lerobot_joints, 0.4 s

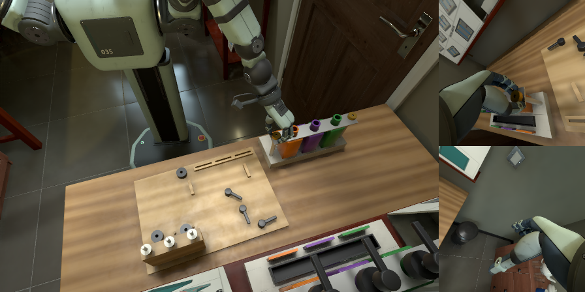R joints 169 36 40 88 78 -27 -37, 476 -330 1238, 1 1 -100, 96 -29 0, 81, tips 13 -10 103, 18 89 104, 3 90 105, -11 90 102. L joints 147 5 -39 127 -8 13 15, 405 452 932, -1 0 -100, -71 -70 1, 25, tips 13 -21 105, 20 -58 105, 5 -58 105, -8 -34 55. Torso joints 697. Base. Camera 813 277 1536, -54 1 -84, 7 100 -3
{"right_j1.pos": 169.5, "right_j2.pos": 36.3, "right_j3.pos": 40.2, "right_j4.pos": 88.2, "right_j5.pos": 77.8, "right_j6.pos": -26.7, "right_j7.pos": -37.3, "right_grip.pos": 100, "right_thumb_x.pos": 12.6, "right_thumb_y.pos": -10.4, "right_thumb_z.pos": 103.3, "right_index_x.pos": 17.7, "right_index_y.pos": 89.0, "right_index_z.pos": 104.3, "right_middle_x.pos": 3.3, "right_middle_y.pos": 89.6, "right_middle_z.pos": 105.3, "right_ring_x.pos": -10.5, "right_ring_y.pos": 89.9, "right_ring_z.pos": 102.2, "left_j1.pos": 146.5, "left_j2.pos": 5.4, "left_j3.pos": -39.1, "left_j4.pos": 127.1, "left_j5.pos": -8.4, "left_j6.pos": 13.3, "left_j7.pos": 14.5, "left_grip.pos": 31, "left_thumb_x.pos": 12.8, "left_thumb_y.pos": -20.5, "left_thumb_z.pos": 104.7, "left_index_x.pos": 20.0, "left_index_y.pos": -58.2, "left_index_z.pos": 105.4, "left_middle_x.pos": 4.9, "left_middle_y.pos": -58.1, "left_middle_z.pos": 105.4, "left_ring_x.pos": -8.4, "left_ring_y.pos": -33.6, "left_ring_z.pos": 55.2, "t1.pos": 697.4, "forward.pos": 0.0, "left.pos": 0.0, "turn_left.pos": 0.0}

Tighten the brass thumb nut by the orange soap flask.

{"right_j1.pos": 169.8, "right_j2.pos": 36.5, "right_j3.pos": 40.3, "right_j4.pos": 88.5, "right_j5.pos": 78.0, "right_j6.pos": -26.7, "right_j7.pos": -37.2, "right_grip.pos": 100, "right_thumb_x.pos": 12.5, "right_thumb_y.pos": -10.3, "right_thumb_z.pos": 103.3, "right_index_x.pos": 17.8, "right_index_y.pos": 89.0, "right_index_z.pos": 104.3, "right_middle_x.pos": 3.3, "right_middle_y.pos": 89.6, "right_middle_z.pos": 105.3, "right_ring_x.pos": -10.6, "right_ring_y.pos": 89.9, "right_ring_z.pos": 102.2, "left_j1.pos": 143.0, "left_j2.pos": -1.4, "left_j3.pos": -31.4, "left_j4.pos": 124.2, "left_j5.pos": 7.6, "left_j6.pos": 2.1, "left_j7.pos": 47.6, "left_grip.pos": 6, "left_thumb_x.pos": 12.9, "left_thumb_y.pos": -28.3, "left_thumb_z.pos": 102.7, "left_index_x.pos": 19.2, "left_index_y.pos": -53.5, "left_index_z.pos": 104.5, "left_middle_x.pos": 5.0, "left_middle_y.pos": -53.3, "left_middle_z.pos": 104.2, "left_ring_x.pos": -8.4, "left_ring_y.pos": -33.6, "left_ring_z.pos": 54.8, "t1.pos": 697.5, "forward.pos": 0.0, "left.pos": 0.0, "turn_left.pos": 0.0}
